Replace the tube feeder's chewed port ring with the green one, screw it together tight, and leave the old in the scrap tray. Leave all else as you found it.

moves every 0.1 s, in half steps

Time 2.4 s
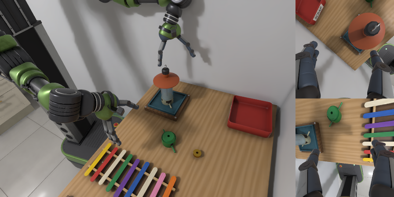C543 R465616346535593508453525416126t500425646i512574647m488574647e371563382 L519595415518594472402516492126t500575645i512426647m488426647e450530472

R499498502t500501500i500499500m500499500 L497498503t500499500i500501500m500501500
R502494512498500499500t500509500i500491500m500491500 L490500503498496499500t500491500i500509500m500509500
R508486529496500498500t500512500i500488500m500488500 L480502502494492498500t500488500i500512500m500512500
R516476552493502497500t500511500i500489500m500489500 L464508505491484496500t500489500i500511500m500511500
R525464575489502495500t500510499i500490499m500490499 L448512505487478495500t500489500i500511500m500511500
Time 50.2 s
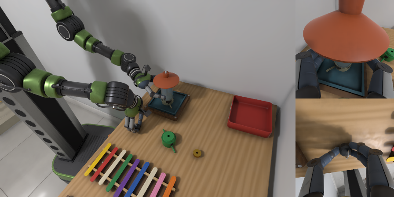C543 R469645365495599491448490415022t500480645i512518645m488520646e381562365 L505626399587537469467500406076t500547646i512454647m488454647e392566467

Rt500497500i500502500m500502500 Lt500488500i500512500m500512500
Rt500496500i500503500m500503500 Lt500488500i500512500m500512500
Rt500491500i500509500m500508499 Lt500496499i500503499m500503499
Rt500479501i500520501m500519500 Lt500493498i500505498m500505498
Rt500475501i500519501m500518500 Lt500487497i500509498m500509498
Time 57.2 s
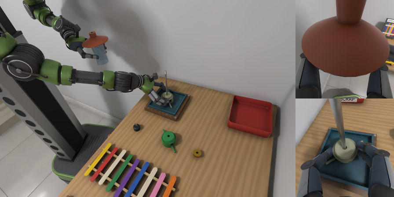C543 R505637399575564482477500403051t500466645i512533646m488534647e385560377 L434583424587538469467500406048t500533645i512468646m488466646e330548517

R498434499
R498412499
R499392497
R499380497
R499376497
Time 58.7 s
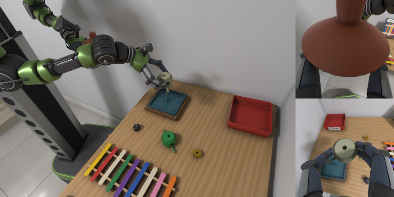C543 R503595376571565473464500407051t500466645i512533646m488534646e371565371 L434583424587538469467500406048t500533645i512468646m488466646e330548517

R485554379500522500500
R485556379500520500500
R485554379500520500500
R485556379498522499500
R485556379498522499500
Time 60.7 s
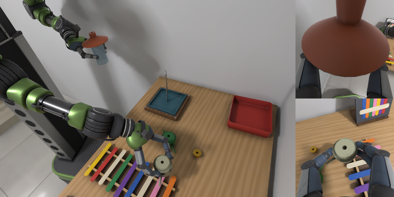C543 R495626311555565448431500427051t500466645i512533646m488534646e376563358 L434583424587537469467500406048t500533645i512468646m488466646e330548517

R498498499 B505497507
B515491519
B526484534
B537478547
Li500509499m500513498 B546474557
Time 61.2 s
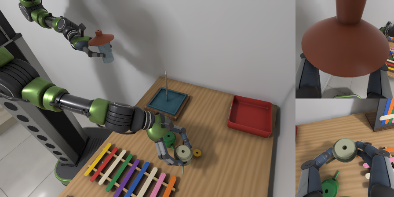C543 R517625320561564454440500420051t500466645i512533646m488534646e390563353 L443583426590537479477500403048t500533645i512468646m488466646e330548508

B553470565
B556469571
B558468573
B557469572
B555470569
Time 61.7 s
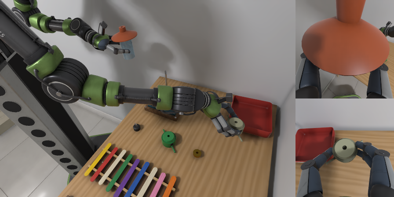C543 R566626347570565471462500407051t500466645i512533646m488534646e433563347 L468583430593538503503500400048t500533645i512468647m488466647e336548482

B549473563
B542477554
B532482542
B522487528
B511493514
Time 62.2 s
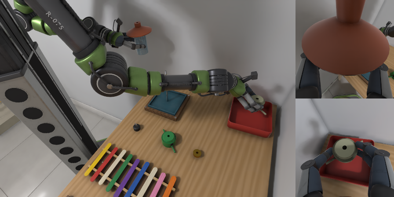C543 R592626370574565482477500403051t500466645i512533646m488534646e463564351 L482583437591538517519500402048t500533645i512468647m488466647e343548466

hold
hold
hold
hold
hold
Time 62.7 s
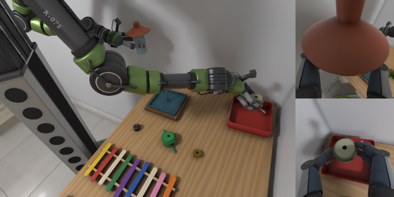C543 R590625371574565482477500403051t500466645i512533646m488534646e464563351 L480583438591537517519500402048t500533645i512468647m488466647e344548466

hold
hold
hold
hold
hold
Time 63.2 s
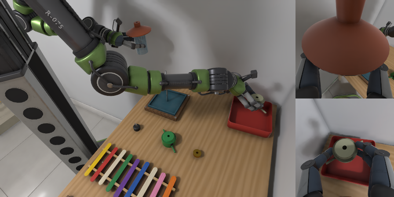C543 R591626371574565483477500403051t500466645i512533646m488534646e464563351 L481583438591537517519500402048t500533645i512468647m488466647e344548465

hold
hold
R498518499
R496538498
R494560498499500502500
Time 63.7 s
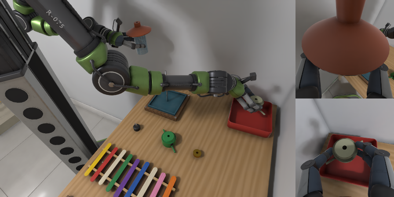C543 R591630371574565483477500403051t500466645i512533646m488534646e465563351 L481583438591538517519500402048t500533645i512468647m488466647e344548465

R494568498
R496564498501500503500
R496550498
R498536499
R496528498499500502500
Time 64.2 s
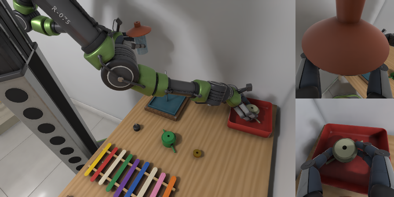C543 R591641371573566483477500403051t500466645i512533646m488534646e472560352 L481583438591538517519500402048t500533645i512468647m488466647e344548465

hold
hold
hold
R498500499
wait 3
Rt500507499i500494499m500492499
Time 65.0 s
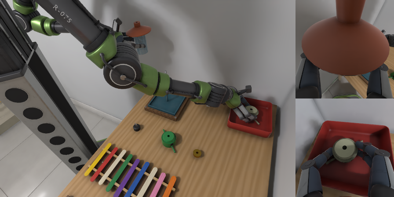C543 R591643371573566482477499403052t500465645i512533646m488534646e474559352 L481583438591537517519500402048t500533645i512468647m488466647e344548465

Rt500499500i500499500m500499500
Rt500499500i500502500m500502500
Rt500498500i500503500m500503500
Rt500497500i500504500m500504500
Rt500494500i500507500m500507500
Rt500494500m500508500
Rm500509500
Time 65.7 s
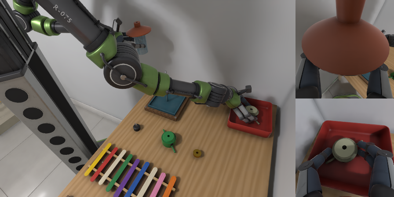C543 R591643371573566482477499403065t500458645i512540646m488540646e474559352 L481583438591537517519500402048t500533645i512468647m488466647e344548465

Rm500507500
Rm500506500
R498488499
R498472499
R500450500m500499500
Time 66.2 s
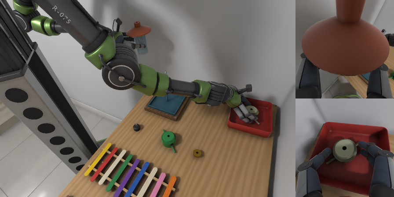C543 R591641371573566482477499403070t500457645i512541646m488546646e473560352 L481583438591538517519500402048t500533645i512468647m488466647e344548465

R498434499m500496500
R494426504
R485426511501498498500
R466438525501492498500
R445454545501486498500
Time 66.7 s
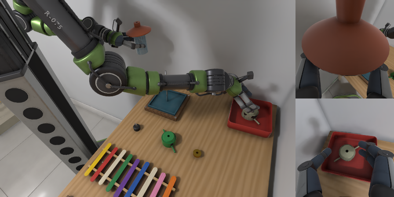C543 R588627373573566485480500402068t500457645i512541646m488543646e463564351 L481583438591537517519500402048t500533645i512468647m488466647e344548465

R425472562501482498500
R414484573501478498500
R409490575499476497500
R408490577499476497500
R411492574501476498500
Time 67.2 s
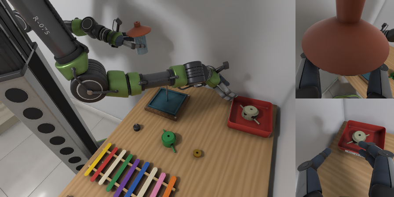C543 R570624389576565496495499400068t500457645i512541646m488543646e448568350 L481583438591537517519500402048t500533645i512468647m488466647e344548465

R417492572501478498500
R428492561501480498500
R442494547501484498500
R461496532
R478498517
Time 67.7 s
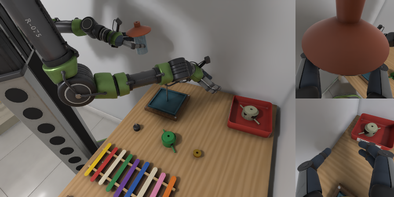C543 R558623400576564505507499400068t500457645i512541646m488543646e438569348 L481583438591537517519500402048t500533645i512468647m488466647e344548465

hold
hold
hold
B499500499
B495503493
B486509481
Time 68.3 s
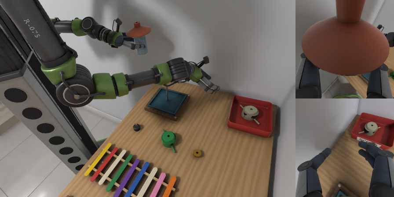C543 R556623399576565504506500400068t500457645i512541646m488543646e437569348 L481583437591538516517500402048t500533645i512468647m488466647e344548466

B474517467
R491494501501498498500 B464524454
B457530443
B451535435
B447537430
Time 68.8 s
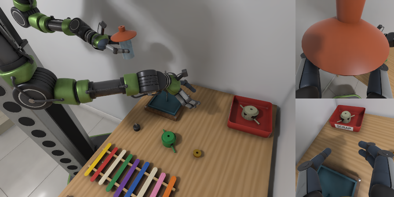C543 R529622377576564491488500401068t500457645i512541646m488543646e406569349 L463583429593537498498500400048t500533645i512468647m488466647e336548482

B446538427
B447538428
B449537431
B453533437
B460528446
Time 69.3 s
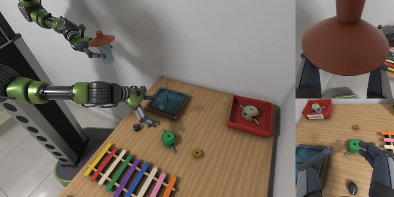C543 R491622358572564472463500407068t500457645i512541646m488543646e364569361 L439583424590537476474500404048t500533645i512468647m488466647e329548507

B468521458
B478515471
B489507484
hold
hold
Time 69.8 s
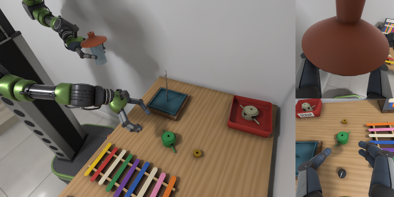C543 R480622354569564467457500410068t500457645i512541646m488543646e350569368 L433583424587537469467500406048t500533645i512468647m488466647e329549516

hold
hold
hold
R497498503i500501500 B500500500
R512508498t500494500i500507500m500505500
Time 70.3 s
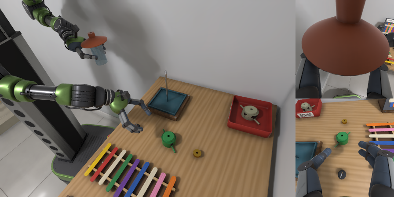C543 R480623353569564467457500410068t500457645i512542646m488543646e350569368 L433583424587537469467500406048t500533645i512468647m488466647e329548516

R527522492
R546534488i500505500
R553542487
R551540491
R541532491
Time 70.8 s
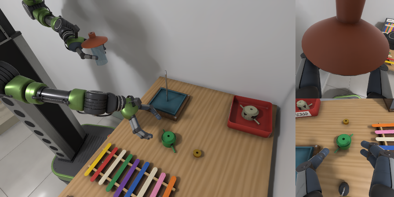C543 R490630351569564467457500410079t500451645i512547646m488547646e361567366 L433583423587538469467500406048t500533645i512468647m488466647e329548516

R524520495
hold
hold
hold
hold
R508510497
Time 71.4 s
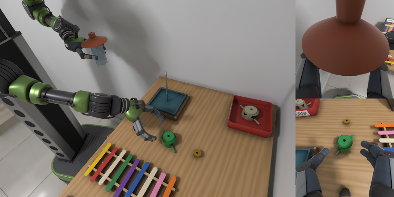C543 R492632350569564467457500410079t500451645i512547646m488547646e365567365 L433583423587537469467500406048t500533645i512468647m488466647e329548516

R519524490500498500500
R530538484
R535546482
R533542483
R529534486
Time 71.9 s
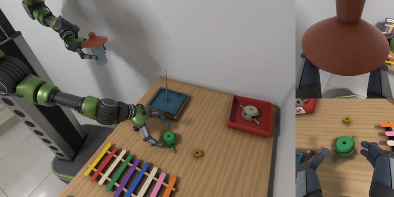C543 R498639348569564467457500410079t500451645i512547646m488547646e376564363 L433583423587538469467500406048t500533645i512468647m488466647e329548516

R524526488
R519520490
R511512494
hold
R501502498
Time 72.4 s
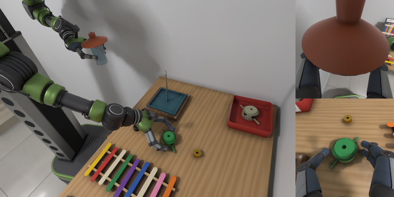C543 R502644346569564467457500410079t500451645i512547646m488547646e385560361 L433583423587538469467500406048t500533645i512468647m488466647e329548516

hold
R498498499
hold
hold
hold
Rt500509500i500491500m500491500
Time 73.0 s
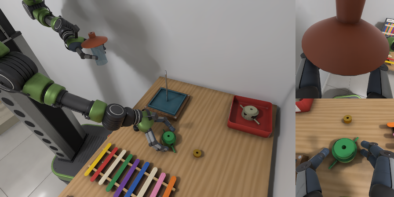C543 R502644346569564467457500410079t500451645i512547646m488547646e385560361 L433583423587537469467500406048t500533645i512468647m488466647e329548516

Rt500513500i500488500m500487500
Rt500513500i500488500
Rt500512500i500488500m500488500
Rt500503500i500498500m500498500
Rt500507499i500495499m500495499
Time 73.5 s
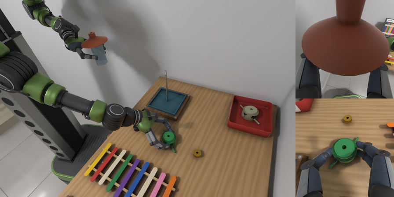C543 R502644346569564467457500410053t500465645i512535646m488535646e385560361 L433583423587537469467500406048t500533645i512468647m488466647e329548516

Rt500513497i500491498m500491498
Rt500515497i500489498m500488498
R500490500t500516496i500488498m500487498
R498474499t500515497
R497450501i500488498
R497426501
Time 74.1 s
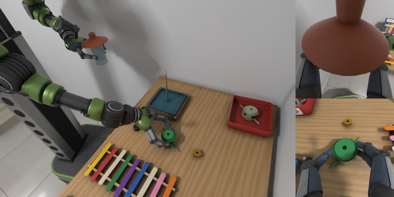C543 R502639346569564467457500409050t500467645i512534646m488534646e382561361 L433583423587538469467500406048t500533645i512468647m488466647e329548516

R497402503
R497384507500498500500
R495374522
R496374542500496500500
R494382562500494500500
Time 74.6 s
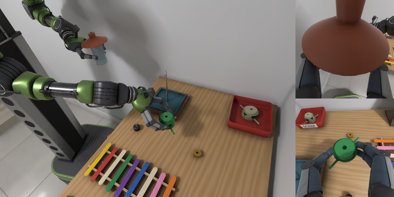C543 R502615350570564469459500409050t500467645i512534646m488534646e372565364 L433583423587537469467500406048t500533645i512468647m488466647e329548516

R493392579500492500500
R493402592500490500500
R491410600500488500500
R489418606500488500500
R489428612501488498500
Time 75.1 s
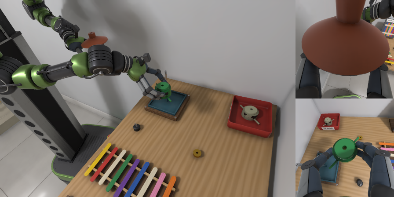C543 R501596370572565474466500406050t500467645i512534646m488534646e368566368 L433583423587537469467500406048t500533645i512468647m488466647e329548516

R490440619501486498500
R491452624501486498500
R493464623500486500500
R501476615500486500500
R513492585
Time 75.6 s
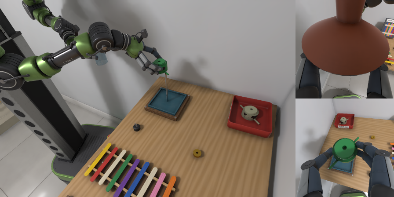C543 R500588396574564481475499403050t500467645i512534646m488534646e370565372 L433583423587537469467500406048t500533645i512468647m488466647e329548516

R529508546
R531514515
hold
R508504497
R499500497500498500500
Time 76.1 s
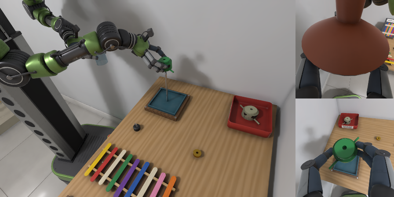C543 R505590399574564482477500403050t500467645i512534646m488534646e375564374 L433583423587538469467500406048t500533645i512468647m488466647e329548516

hold
hold
hold
R500506500501500503500
R501514498503500503500
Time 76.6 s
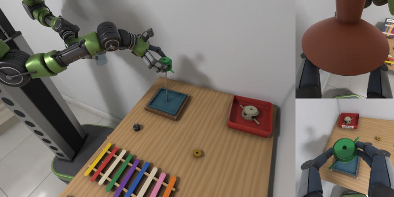C543 R505590399574565482477500403050t500467645i512534646m488534646e376564374 L433583423587538469467500406048t500533645i512468647m488466647e329548516

R500520500
R498522499501500503500
R498524499
R498526499
R498532499
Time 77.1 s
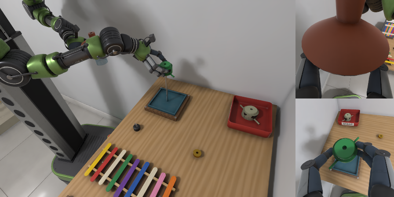C543 R505595399573566483477500403050t500467645i512534646m488534646e376563374 L433583423587537469467500406048t500533645i512468647m488466647e329548516

R498540499
R496558498
R496576498
R496594498
R497606501
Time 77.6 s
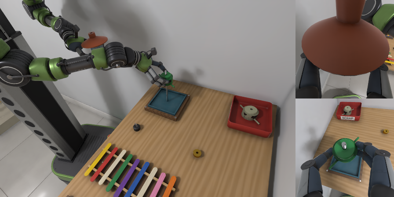C543 R505608399573566483477500403050t500467645i512534646m488534646e376563374 L433583423587538469467500406048t500533645i512468647m488466647e329548516

R497610501
R497610501
R496600498
R496586498
R496564498
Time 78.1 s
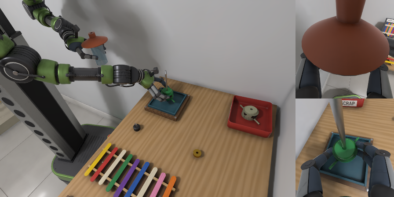C543 R505632399573566483477500403050t500467645i512534646m488534646e382561376 L433583423587538469467500406048t500533645i512468647m488466647e329548516

R498544499
R497532501
R498524499
hold
R498506499 Lt500488498i500510498m500513497
